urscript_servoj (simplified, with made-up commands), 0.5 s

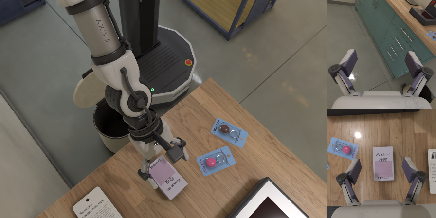R joints 124 43 85 -132 3 -90, 658 -546 1007, 61 0 -80, 0 -100 0, 84. L joints 125 45 117 112 -49 7, 580 316 1060, 78 -53 -32, -46 -84 28, 96. Torso joints 777. Camera 710 -659 1593, -27 32 -91, 67 74 6
right: servoj([2.1586, 0.7509, 1.4802, -2.3102, 0.0579, -1.5787])
right: rq_move(32)
left: servoj([2.1839, 0.7844, 2.0494, 1.9516, -0.8574, 0.1186])
left: rq_move(0)
set_torso([0.777])

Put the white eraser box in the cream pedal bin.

right: servoj([1.9579, 0.6807, 1.3310, -2.2634, 0.1537, -1.5536])
left: servoj([2.1852, 0.7869, 2.0513, 1.9511, -0.8565, 0.1162])
